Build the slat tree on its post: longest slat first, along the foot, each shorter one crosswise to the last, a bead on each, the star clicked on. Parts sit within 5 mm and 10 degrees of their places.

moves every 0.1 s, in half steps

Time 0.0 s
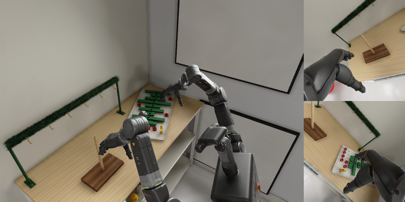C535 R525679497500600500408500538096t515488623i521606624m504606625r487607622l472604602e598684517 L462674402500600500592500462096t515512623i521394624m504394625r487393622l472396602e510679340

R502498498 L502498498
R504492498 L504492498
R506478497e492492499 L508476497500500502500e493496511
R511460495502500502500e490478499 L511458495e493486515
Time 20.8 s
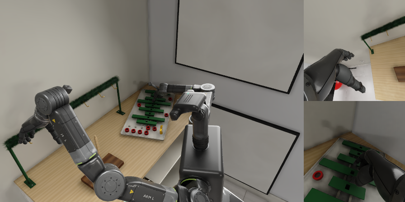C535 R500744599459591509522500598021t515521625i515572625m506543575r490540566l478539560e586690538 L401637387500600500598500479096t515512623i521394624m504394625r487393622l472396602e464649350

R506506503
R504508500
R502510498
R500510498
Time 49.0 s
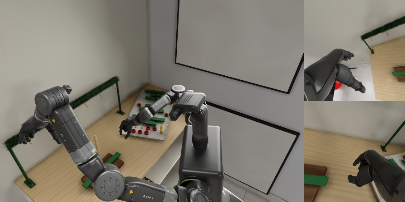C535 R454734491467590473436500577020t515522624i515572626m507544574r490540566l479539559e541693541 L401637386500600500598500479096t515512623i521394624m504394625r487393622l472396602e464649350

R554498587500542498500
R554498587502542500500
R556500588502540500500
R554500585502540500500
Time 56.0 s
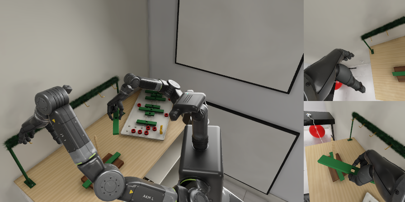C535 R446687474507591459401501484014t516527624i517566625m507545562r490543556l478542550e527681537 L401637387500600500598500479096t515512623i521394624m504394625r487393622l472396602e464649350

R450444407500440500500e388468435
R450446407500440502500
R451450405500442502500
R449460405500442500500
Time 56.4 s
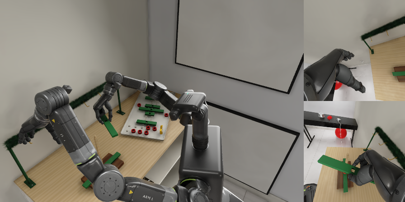C535 R437677456523591465416500446014t516527624i517566625m507545562r490543556l478542550e506675522 L401637386500600500598500479096t515512623i521394624m504394625r487393622l472396602e464649349

R449474405500444500500
R452496411500448500500
R461514426500458502500
R473522445500468502500
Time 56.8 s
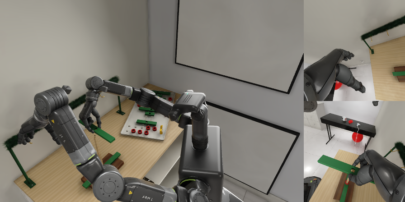C535 R428677440533591475438501422014t516527624i517566625m507545562r490543556l478542550e489672500 L401638386500600500598500479096t515512623i521394624m504394625r487393622l472396602e464649349

R485520468500480502500t504520494
R495510487
hold
hold
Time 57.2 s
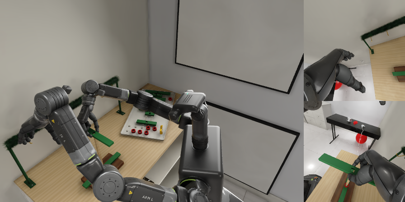C535 R426679438534591477443500418014t518527624i517566625m507545562r490543556l478542550e485672495 L401637386500600500598500479096t515512623i521394624m504394625r487393622l472396602e464649349

hold
Rt501520494
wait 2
R504498502
hold
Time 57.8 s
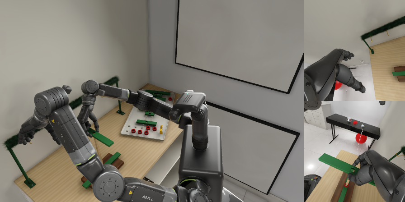C535 R426680438534591477443500418014t518527624i517566625m507545562r490543556l478542550e486672495 L401638386500600500598500479096t515512623i521394624m504394625r487393622l472396602e464649349

hold
R504498500
Rt500520494
hold
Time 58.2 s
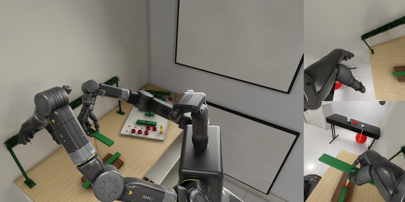C535 R426680438534591477443500418014t518527624i517566625m507545562r490543556l478542550e486673495 L401638386500600500598500479096t515512623i521394624m504394625r487393622l472396602e464649349

R504502500500496504500
R506504503499494508500
R506508503
R504510500
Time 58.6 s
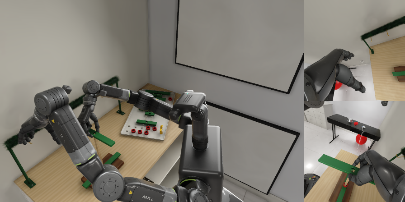C535 R427681438531592477445498417014t517527624i517566625m507545562r490543556l478542550e486674496 L401638386500600500598500479096t515512623i521394624m504394625r487393622l472396602e464649349

R502512500
R502510500e502502504
R502510500
R504510500
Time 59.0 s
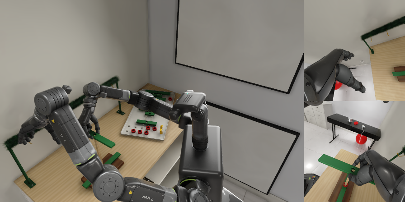C535 R427684438531592477445498417014t517527624i517566625m507545562r490543556l478542550e486675498 L401637386500600500598500479096t515512623i521394624m504394625r487393622l472396602e464649349

R504510498
R502510500
R502510500
R502512500
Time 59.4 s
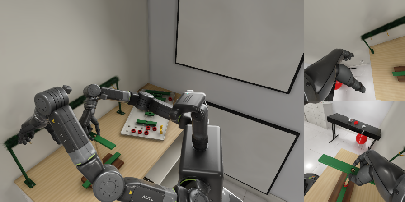C535 R427686438531592477445498417014t517527624i517566625m507545562r490543556l478542550e487676498 L401638386500600500598500479096t515512623i521394624m504394625r487393622l472396602e464649349

R504510500
hold
hold
hold
R502522500
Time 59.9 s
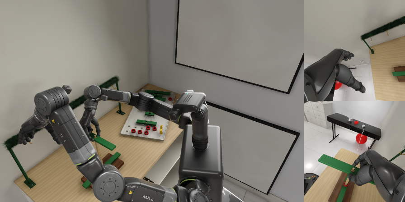C535 R427687438531592477445498417014t517527624i517566625m507545562r490543556l478542550e487678499 L401638386500600500598500479096t515512623i521394624m504394625r487393622l472396602e464649349

R502548500
R502576500
R502588500e506550521
R502598500e506552519
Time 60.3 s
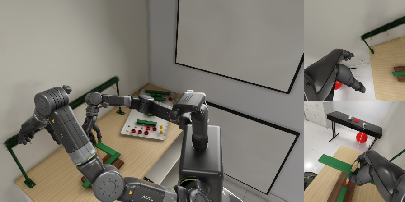C535 R427700438531592477445498417014t517527624i517566625m507545562r490543556l478542550e487685502 L401638386500600500598500479096t515512623i521394624m504394625r487393622l472396602e464649349

R502600500e508554517
R502596498e509554511
R502596500e509554509
R502598500e510554505
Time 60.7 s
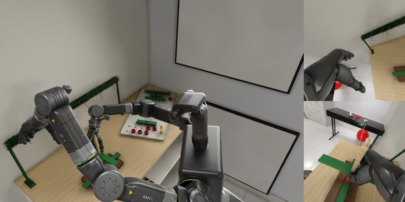C535 R427719438531592477445498417014t517527624i517566625m507545562r490543556l478542550e489696505 L401637386500600500598500479096t515512623i521394624m504394625r487393622l472396602e464648349

R504598500e508552503
R502588500e508546501
R502572500e506538499
R502550500e502526496
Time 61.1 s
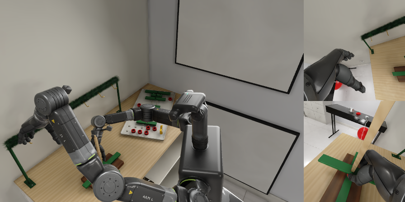C535 R427737438531592477445498417014t517527624i517566625m507545562r490543556l478542550e491705506 L401638386500600500598500479096t515512623i521394624m504394625r487393622l472396602e464649349

R504532500t500515496i501485495
R502514500t500505499i500495499
Rt500499500i500501500
Rt500499500i501501500
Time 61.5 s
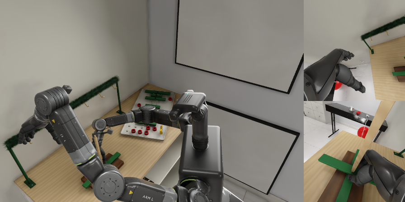C535 R427741438531592477445498417016t517525624i516568625m507545562r490543556l478542550e492707506 L401637386500600500598500479096t515512623i521394624m504394625r487393622l472396602e464649349

Rt500498500i501502500
Rt500498500i500502500
Rt500497500i500503500
hold
Rt499498500m500499504r500499504l500498503
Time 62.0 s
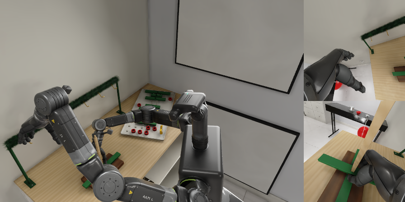C535 R427742438531592477445498417020t517522624i517571625m507545562r490543556l478542550e492707506 L401638386500600500598500479096t515512623i521394624m504394625r487393622l472396602e464649349

Ri499502500m500499506l500499503
Rm500500507r500498507l501498506
Rt499499500m500500506l501499503
Rm499500505r500501503
